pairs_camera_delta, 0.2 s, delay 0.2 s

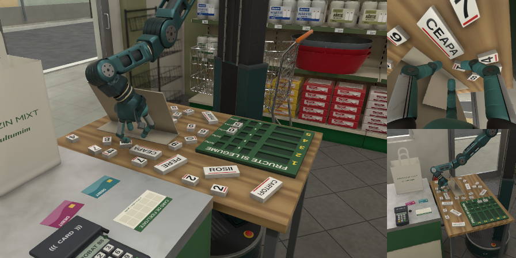R -193 14 1014, -6 69 72, -100 -8 -1, 44, tips 0 -30 152, 26 15 152, -27 15 153. Base. Camera 500, 0 -91 -42

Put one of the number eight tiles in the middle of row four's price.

position x=-81 y=-13 z=+47 rotation rx=-11.1 ry=-5.0 rz=-12.7 grip=-1 thumb thumb_x=+0 thumb_y=+1 thumb_z=+0 index index_x=+0 index_y=+0 index_z=+0 middle middle_x=+0 middle_y=+0 middle_z=+0 | base forward=+0 left=+0 turn_left=+0.0
